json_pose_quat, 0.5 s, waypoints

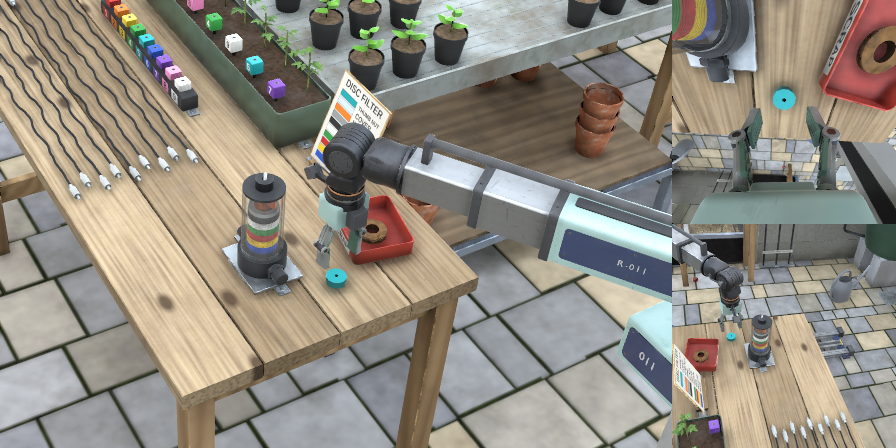R 423 -546 76, 0 0 -100, -99 -11 0, 57. Base. Camera 1253 625 1421, -43 -61 -67, -85 52 7
{"arm": {"position": [0.423, -0.546, 0.076], "rotation": [0.002, -0.745, 0.667, -0.002], "gripper": 0.057}, "base": [0.000, 0.000, 0.000]}

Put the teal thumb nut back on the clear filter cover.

{"arm": {"position": [0.423, -0.546, 0.018], "rotation": [0.002, -0.747, 0.665, -0.002]}}
